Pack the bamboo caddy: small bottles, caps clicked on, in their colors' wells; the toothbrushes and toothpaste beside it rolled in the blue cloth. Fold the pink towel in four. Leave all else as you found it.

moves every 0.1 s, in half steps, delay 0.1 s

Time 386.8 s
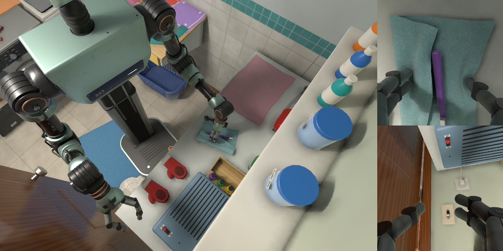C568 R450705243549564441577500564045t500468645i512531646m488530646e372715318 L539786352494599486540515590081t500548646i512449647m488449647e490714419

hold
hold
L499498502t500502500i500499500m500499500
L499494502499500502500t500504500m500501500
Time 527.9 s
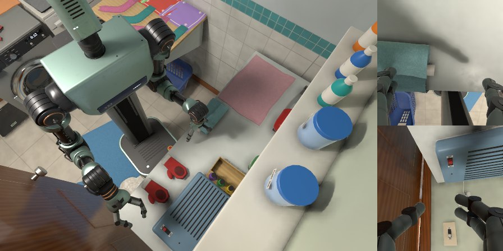C568 R448731244549564442576500565045t500468645i512531646m488530646e371740319 L512778354500600501436501423126t500576646i512426647m488426647e460741410

L518498494 B491496500
L519498493 B490495499
L521498491 B489495499
L522498490 B488495500
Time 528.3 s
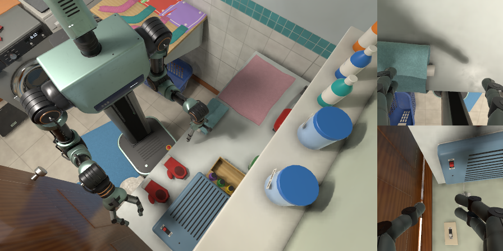C568 R445731245549564442576500564045t500468645i512531646m488530646e367740321 L512778354500600501436501423126t500575646i512426647m488426647e461742411

L525498489 B487494500
L526498491 B487494500
L525498489 B486494500
L529498488 B485493500
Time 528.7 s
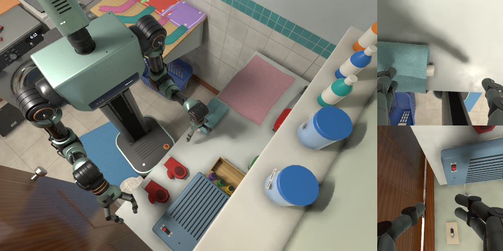C568 R439731248549564441576500564045t500468645i512531646m488530646e361740324 L512778354500600501436501423126t500575646i512426647m488426647e463742412

L527498486 B485493499
L527498486 B485493499
L529498488 B485493500
L530500489 B485493500
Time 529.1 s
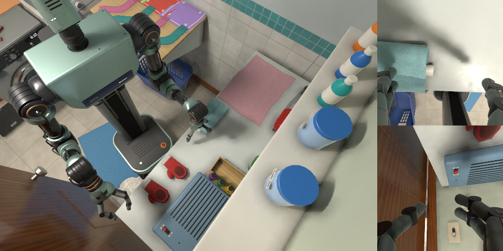C568 R432731251549564441577500564045t500468645i512531646m488530646e355740327 L512778354500600501436501423126t500575646i512426647m488426647e464742412

L530498489 B485493500
L530498486 B484493500
L527498486 B485493500
L527498486 B485493499
